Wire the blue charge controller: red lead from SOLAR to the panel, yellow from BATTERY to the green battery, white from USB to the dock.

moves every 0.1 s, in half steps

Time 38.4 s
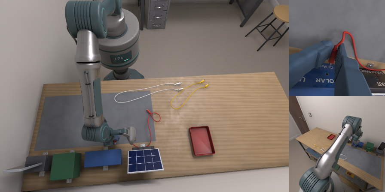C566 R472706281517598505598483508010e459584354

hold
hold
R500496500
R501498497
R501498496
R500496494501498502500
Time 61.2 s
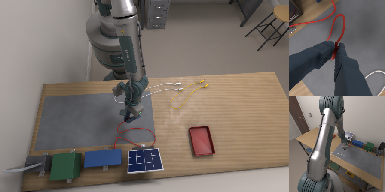C566 R484695302480593468435512575007e480558377

R476490491491534486500
R476488491491534486500
R476488491493536483500
R476488491493536483500
R476490491493536483500
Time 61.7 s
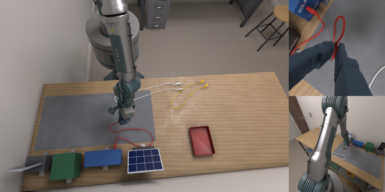C566 R478692299483593468465525590007e475557377

R476490491491534484500
R476488491491534484500
R476488491493536485500
R476488491495536485500
R476490491495536485500
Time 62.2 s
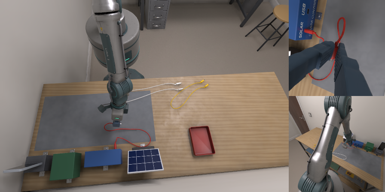C566 R472690296486593467500533594007e471556377

R476490491493534483500
R476490491493534483500
R476488491493536483500
R476488491495536485500
R476488491495536485500
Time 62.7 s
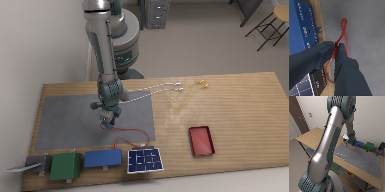C566 R465688293489593466535535587007e466555377

R478490490495534485500
R478490490495534483500
R476488491495536483500
R476488491495536485500
R476488491495536485500
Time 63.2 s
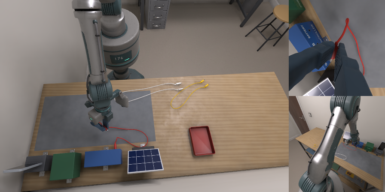C566 R459686290492594466566531569007e462555377

R478488490495534485500
R476488491495534483500
R477488493496536482500
R479488492497536484500
R478488490497536484500
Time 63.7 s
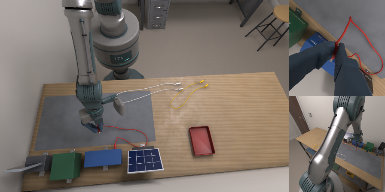C566 R453683287495594465588521542007e457555377

R478490490497536484500
R476490491497534484500
R475488489497534484500
R471490482503530484500
R464494474510524486500
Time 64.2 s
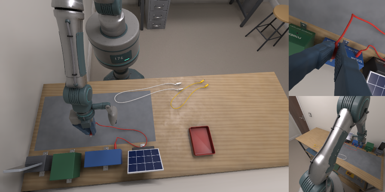C566 R446681282498594467599507514007e453556376

R455500458520514490500
R447502445527508492500
R443506438531502492500
R443508438531500492500
R453514444527500493500
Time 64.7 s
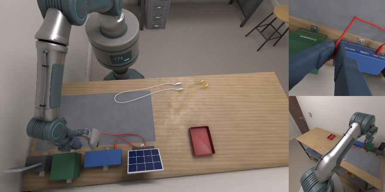C566 R432683267505600492600496509007e444576360

R465518450520500496500
R482524464512498498500
R493526479
R501524491500500500500
R504518499
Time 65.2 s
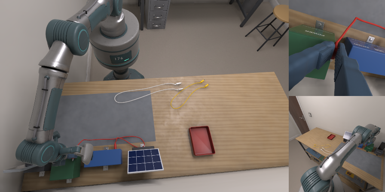C566 R428690259507600501599493509007e440599350

R503512501
R501506502
R501504502
hold
hold
R501498502
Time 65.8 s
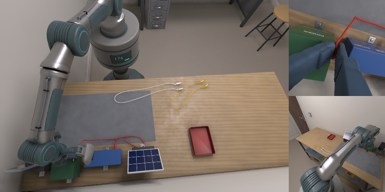C566 R428691259507600500599493509007e440600349

hold
hold
hold
R501496504
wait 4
R501498504500500500504
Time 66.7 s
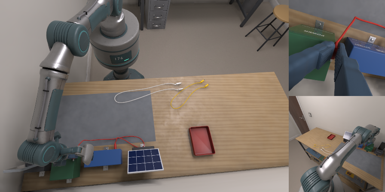C566 R428691259507600500599493509007e440600349

R501502504
R501504504
hold
R503502503
R503500503
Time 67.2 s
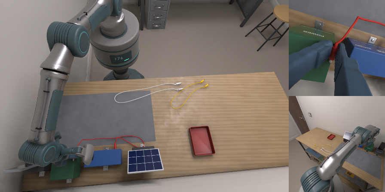C566 R428692259507600500599493509011e440600349

R503502503
R501504504
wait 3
R501504504500500500495
R501504504500500500495
R501502504500500500495
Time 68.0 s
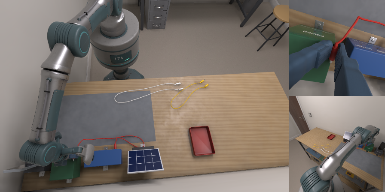C566 R428693259506600500599494509011e440601349

hold
hold
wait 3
R504496505
R504488507
R516476510499500498500
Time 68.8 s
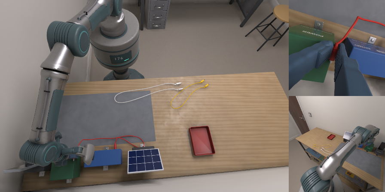C566 R429692259507600500599493509010e440600349

R528468516
R551472528497500499500
R570482536495500497500
R587488544494500495500
R594492546494500495500
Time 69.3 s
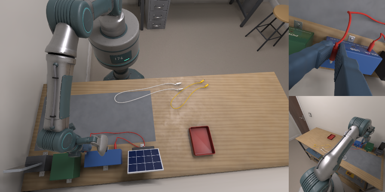C566 R445687267509599496599491509010e447584355

R597494547494500495500
R594496546
R593498542496500495500
R592502538
R586508532501500496500
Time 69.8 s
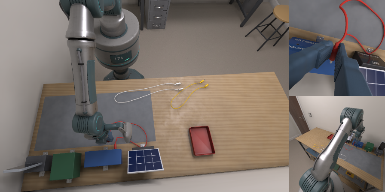C566 R470688278512599493599488509010e458572362

R584514526503498495500
R579520519505498496500
R576524516505500496500
R576524514505500496500
R576524514505500496500
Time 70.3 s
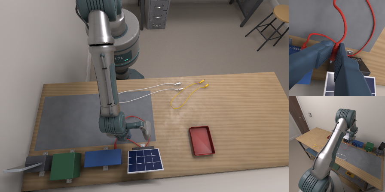C566 R490694282515599498598485509010e468574361

R576522514505500496500
R573524512505500496500
R563526507
R549528503504500499500
R530526497
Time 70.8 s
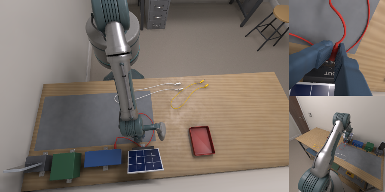C566 R506702284516599502598483508010e477581358

R515524493
R504518492499500498500
R501510496
R499502498
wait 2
R500498500
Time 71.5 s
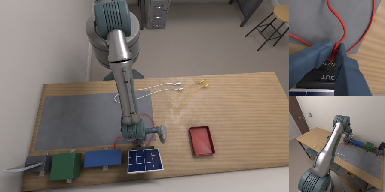C566 R507706282517598502598483508010e478586356

R501498497
R501498496
R500496494
R499496492
R501498491
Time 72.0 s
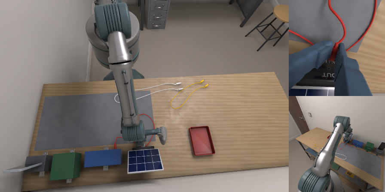C566 R507705280517598502598483509010e478587355

R501498491
R501496491
R501496491
R501496491
R501498491
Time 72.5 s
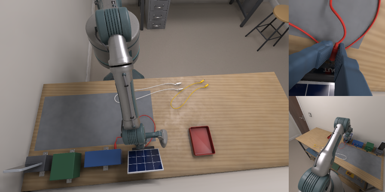C566 R508705277517598502598483508010e478590354

R501498491
R499498492
R499496490
R500496487
R501496485
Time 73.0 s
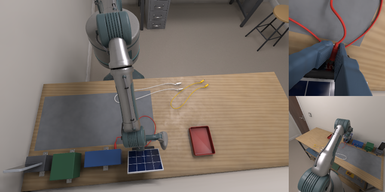C566 R508706275517598503598483508010e479593353

R501496483
R500496479
R501496483
R499498503498500501500
hold
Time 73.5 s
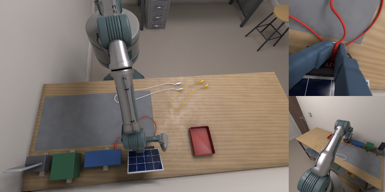C566 R508706274517599503598483508010e479594352

R499496503
hold
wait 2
R499496498497498499500
R499496496
R498496494
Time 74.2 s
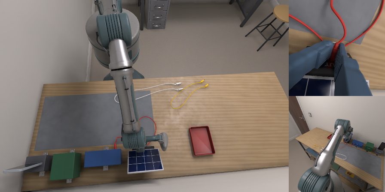C566 R508706274517598502598483508010e479593352

R499496496
R498496501
R497496505
hold
hold
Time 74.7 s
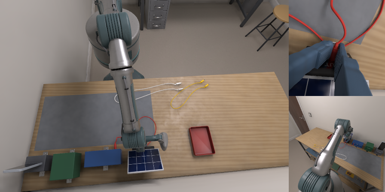C566 R508706274517598502598482509010e478593353

hold
R497496505500500500516
hold
hold
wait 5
R501494504
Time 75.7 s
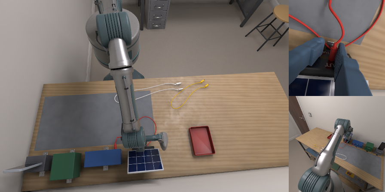C566 R508706274517598502598482509026e478592353

R501490504
R501482504
R502470506
R501454516
R498442532
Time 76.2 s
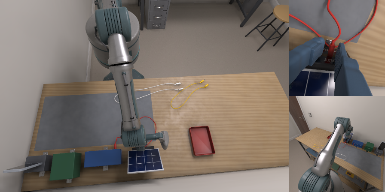C566 R508700275517598502598482509026e478588355

R497436549
R499434563498496501500
R507444569497490499500
R520458569496482499500
R537476564496474499500
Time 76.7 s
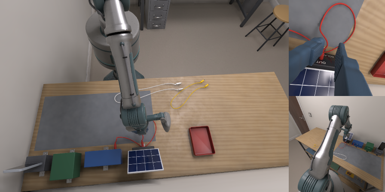C566 R509686289518598501597482514026e478568367

R552488559493468498500
R559496555491464497500
R561496554489464497500
R561496554489464497500
R559496553489462497500
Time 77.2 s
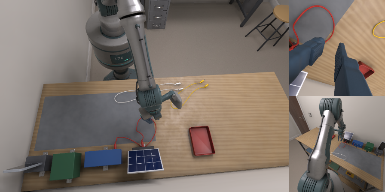C566 R524684305520598497587484547026e484561376

R559496553489462497500
R559498553489464497500
R559498555489464499500
R559498553489462499500
R561496552489462497500
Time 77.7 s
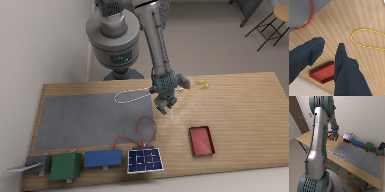C566 R540684319522597494565490575026e492557384

R559496553489464497500
R559496553487464500500
R559498553487464500500
R559496553487464500500
R559496553487464500500
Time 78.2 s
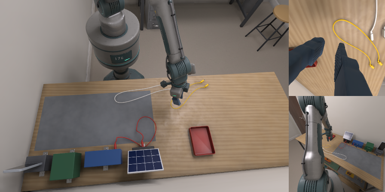C566 R556684332525596491537499593026e499554391

R559496553487462500500
R559498553487462500500
R557498553485464500500
R557498553485464500500
R559496553485464500500
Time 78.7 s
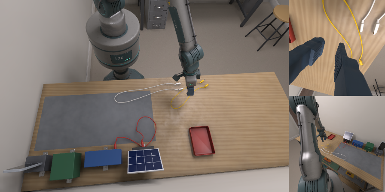C566 R572684346528595487504512599026e506553399

R558496551485464500500
R558496551485464500500
R557498553486464502500
R559496553486464502500
R559496553486466502500
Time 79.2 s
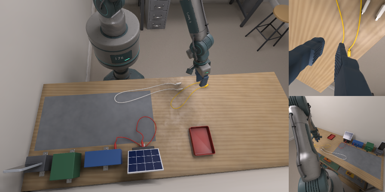C566 R588684359530594484472525593026e514554407

R556498550487466504500
R552502546489468506500
R544508534497474509500
R532516521505482515500
R521524508515488520500
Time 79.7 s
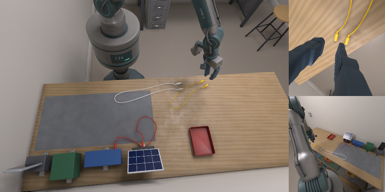C566 R601687370527595486447527581026e522559411

R514532498522494524500
R510536493525498526500
R508536491526500528500
R508536491526500529500
R508538491526498529500
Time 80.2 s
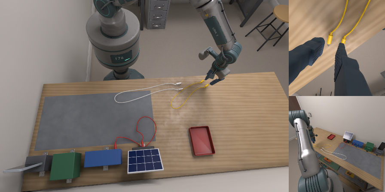C566 R604696368502600508442495581026e534578402

R508536491523498526500
R506532492521500525500
R503526495517500520500
R501518497512500513500
R499508498506500506500
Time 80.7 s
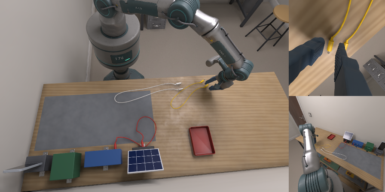C566 R607705366482595525445469577026e543605394

R498502501503500503500
hold
hold
R496496501
R497500503500500500488
R495506504505498503500
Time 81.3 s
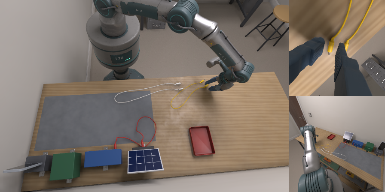C566 R607705366480594527445467577026e543609394

R495514506508496506500
R494522506511498507500
R494522506508498506500
R493520504505498503500
R495516504504500501500
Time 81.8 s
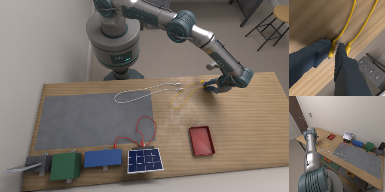C566 R606710366475591533446459573014e545622392

R497516503
R496514501503500501500
R495512504
hold
hold
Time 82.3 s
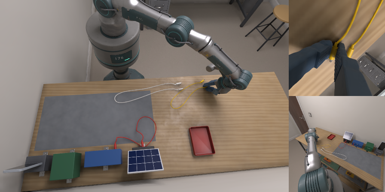C566 R607713366475591534446458572011e545628391

hold
hold
R494510506503500501497
hold
hold
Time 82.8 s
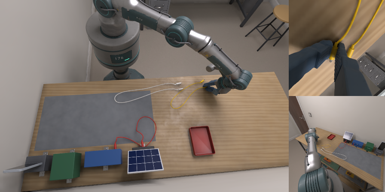C566 R607713366475591534446458572011e545628391

hold
R494508506501500502500
hold
hold
hold
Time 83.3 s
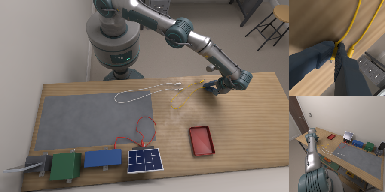C566 R607713366474590535446457572008e545630391

R492506507
R492502507
R488494510
R487484512
R487468511
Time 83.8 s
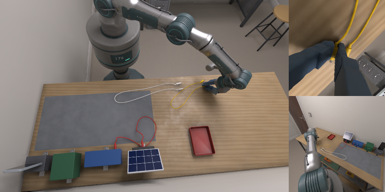C566 R605712368474590535446456572008e545624392

R484456503496504499500
R471454488491508499500
R457454476487514498500
R442460462480520496500
R432466452475526495500
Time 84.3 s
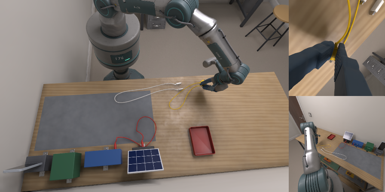C566 R596702361480594527455467583008e539600391

R429470447475528493500
R428472445475530493500
R428472445475530493500
R427472448475530493500
R426472446476530491500
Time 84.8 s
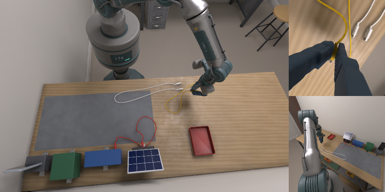C566 R577695347492599509479490597008e525576390

R426472446477530488500
R426472446477530488500
R429472447479530488500
R429472447479530486500
R426472446481530485500
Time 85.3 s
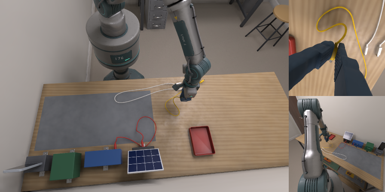C566 R559689332504599490506510599008e509562390

R426472446480530483500
R428472445482530483500
R427472448482528483500
R425474448484528482500
R420478452488530483500
